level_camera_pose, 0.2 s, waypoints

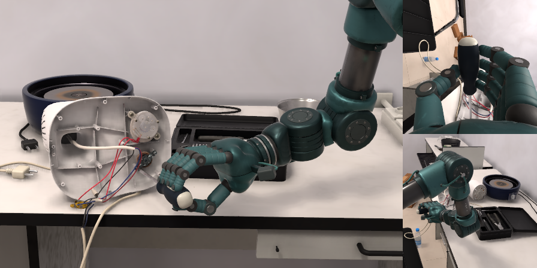R -30 426 944, -87 26 -43, -30 -95 3, 24, tips 0 -23 144, 35 19 146, 12 20 146, -12 18 146, -35 16 146. Camera 510, 1 33 94, 100 -2 0
R492606486413526457470405503024t500500500i500500500m500500500r500500500l500500500

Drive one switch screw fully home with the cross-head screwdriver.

R492606486416532457465407501009t500528489i500487495m500486494r500489497l500489495
